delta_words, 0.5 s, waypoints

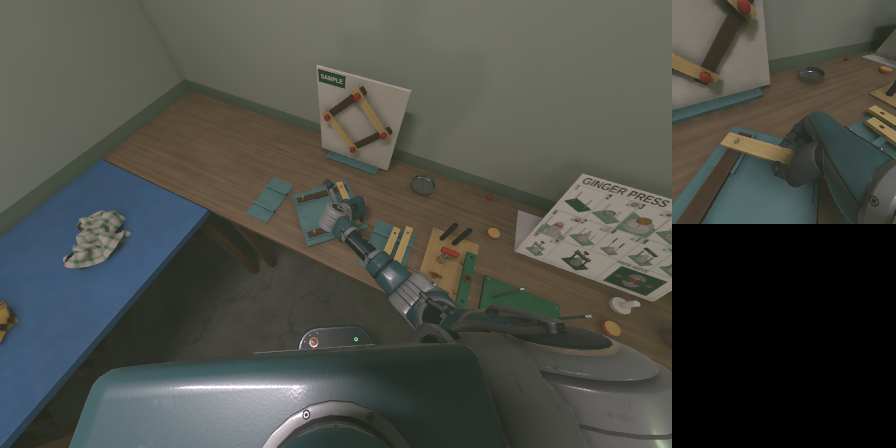R 48 734 482, -19 81 55, 95 0 32, 11, tips 15 28 124, 15 63 125, 7 45 63, -10 43 56, -21 39 53. Base. Head -4 62. Camera 765, 0 88 47, 100 0 0

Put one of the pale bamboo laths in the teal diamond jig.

R down 1 open 11t500494500i500509500m500499505r500499504l500500503 B500500500
